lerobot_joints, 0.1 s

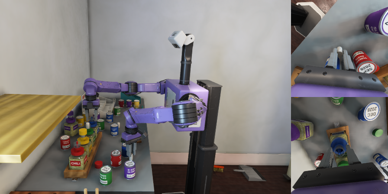R joints 88 4 107 50 32 127 95, 617 -30 147, -1 0 -100, -99 11 1, 42. L joints 123 62 47 129 -63 -84 27, 391 229 48, 0 -1 -100, 84 54 0, 18. Torso joints 724. Base. Camera 476 1222 627, -15 -95 -26, -99 14 4
{"right_j1.pos": 87.8, "right_j2.pos": 4.0, "right_j3.pos": 107.0, "right_j4.pos": 49.6, "right_j5.pos": 32.4, "right_j6.pos": 126.9, "right_j7.pos": 95.4, "right_grip.pos": 45, "left_j1.pos": 122.6, "left_j2.pos": 62.3, "left_j3.pos": 47.3, "left_j4.pos": 129.3, "left_j5.pos": -62.5, "left_j6.pos": -83.6, "left_j7.pos": 27.5, "left_grip.pos": 19, "t1.pos": 723.7, "forward.pos": 0.0, "left.pos": 0.0, "turn_left.pos": 0.0}

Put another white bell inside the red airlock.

{"right_j1.pos": 92.1, "right_j2.pos": 3.6, "right_j3.pos": 106.1, "right_j4.pos": 48.0, "right_j5.pos": 33.5, "right_j6.pos": 130.4, "right_j7.pos": 92.8, "right_grip.pos": 45, "left_j1.pos": 128.8, "left_j2.pos": 63.3, "left_j3.pos": 48.8, "left_j4.pos": 129.6, "left_j5.pos": -54.0, "left_j6.pos": -89.7, "left_j7.pos": 28.8, "left_grip.pos": 15, "t1.pos": 724.3, "forward.pos": -0.1, "left.pos": 0.0, "turn_left.pos": 0.0}
